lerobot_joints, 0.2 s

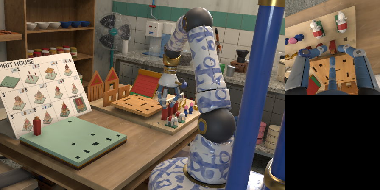R joints 34 27 -14 96 8 58 -95, 401 -332 94, 1 1 -100, 71 70 1, 33, tips 0 -25 147, 21 12 146, -21 12 146. Torso joints 492. Base. Camera -197 866 555, 49 -81 -30, -84 -54 8
{"j1.pos": 33.8, "j2.pos": 27.2, "j3.pos": -14.2, "j4.pos": 95.6, "j5.pos": 8.2, "j6.pos": 58.1, "j7.pos": -95.3, "grip.pos": 23, "thumb_x.pos": 0.0, "thumb_y.pos": -24.6, "thumb_z.pos": 146.8, "index_x.pos": 21.3, "index_y.pos": 11.9, "index_z.pos": 146.4, "middle_x.pos": -20.9, "middle_y.pos": 12.1, "middle_z.pos": 146.4, "t1.pos": 491.7, "forward.pos": 0.0, "left.pos": 0.0, "turn_left.pos": 0.0}

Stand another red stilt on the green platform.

{"j1.pos": 33.8, "j2.pos": 28.0, "j3.pos": -14.0, "j4.pos": 97.1, "j5.pos": 8.5, "j6.pos": 55.4, "j7.pos": -95.5, "grip.pos": 23, "thumb_x.pos": 0.0, "thumb_y.pos": -24.7, "thumb_z.pos": 146.8, "index_x.pos": 20.7, "index_y.pos": 11.9, "index_z.pos": 146.3, "middle_x.pos": -21.2, "middle_y.pos": 12.1, "middle_z.pos": 146.4, "t1.pos": 491.7, "forward.pos": 0.0, "left.pos": 0.0, "turn_left.pos": 0.0}
